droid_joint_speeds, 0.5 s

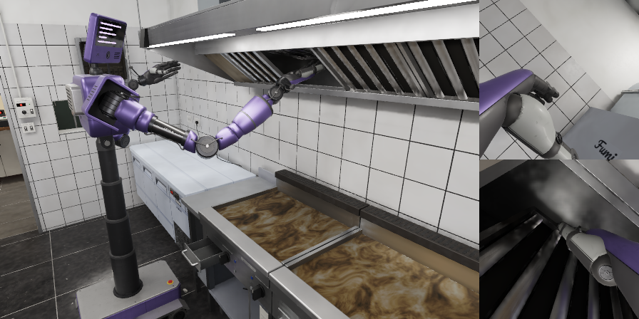R joints 54 32 -5 71 -3 5 -145, 1020 -718 1903, 24 -3 97, 97 -4 -25, 52, tips 97 182 130, 47 252 169, 8 269 178, -31 253 171, -69 215 149. L joints 20 27 25 140 49 -54 82, 659 430 1794, 62 -77 15, -70 -63 -34, 168, tips 26 19 216, 37 -182 218, 7 -183 219, -22 -184 213, -49 -181 180. Torso joints 804. Camera -252 -1957 1845, 51 80 -32, 84 -55 -3

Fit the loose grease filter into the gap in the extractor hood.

[-0.01, 0.21, -0.19, 0.18, 0.09, -0.30, 0.15, 0.70, 0.000, 0.000, 0.000, 0.001, -0.002, 0.002, 0.000, 0.000, 0.000, 0.000, 0.000, 0.000, 0.000, 0.000, 0.000, 0.00, 0.00, 0.00, 0.00, 0.00, 0.00, 0.00, 0.00, 0.000, 0.000, 0.000, 0.000, 0.000, 0.000, 0.000, 0.000, 0.000, 0.000, 0.000, 0.000, 0.000, 0.000, 0.000, 0.000]
